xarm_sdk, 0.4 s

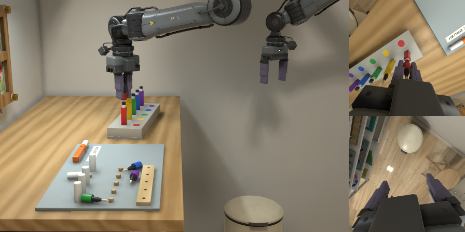R 80 -250 139, 0 0 -100, -17 -99 0, 94. L 307 295 134, 0 0 -100, 17 99 0, 18. Base. Camera -761 1309 437, 63 -74 -25, -76 -65 0
right.set_servo_cartesian([80.3, -249.7, 139.4, -179.8, -0.1, -9.8])
right.set_gripper_position(850)
left.set_servo_cartesian([306.8, 295.1, 134.3, 179.9, 0.0, 170.4])
left.set_gripper_position(167)
base.move(0.0, 0.0, 0.0)

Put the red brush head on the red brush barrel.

left.set_servo_cartesian([306.4, 296.0, 125.5, 180.1, -0.4, 170.4])
left.set_gripper_position(107)
